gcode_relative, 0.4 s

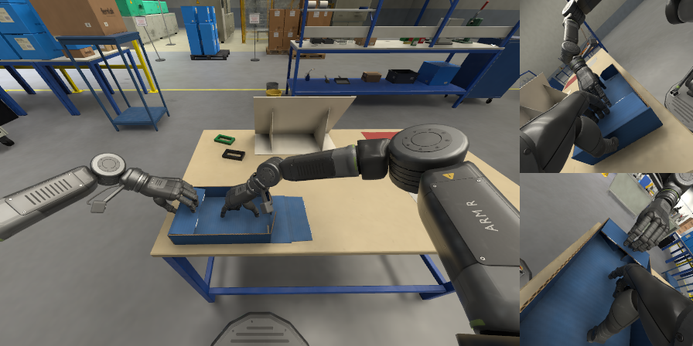R 447 72 13, 1 1 -100, -1 100 1, 73, tips 15 -14 121, 16 105 124, 6 44 74, -10 40 66, -21 39 59. L 434 243 63, 1 -25 -97, -1 97 -25, 46, tips 15 -16 124, 21 -78 125, 5 -75 123, -12 -72 122, -28 -75 110. Base. Head 0 39. Camera 118 2 532, 72 0 -70, 0 -100 0

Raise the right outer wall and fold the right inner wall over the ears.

T1 G91 G1 X0.4 Y0.0 Z-0.2 A0.0 B0.0 C0.0 S57.8
T1 M100 (index) -1.4 -0.9 -0.1
T2 G91 G1 X0.8 Y-0.5 Z9.8 A-7.2 B-0.1 C0.1 S46.2
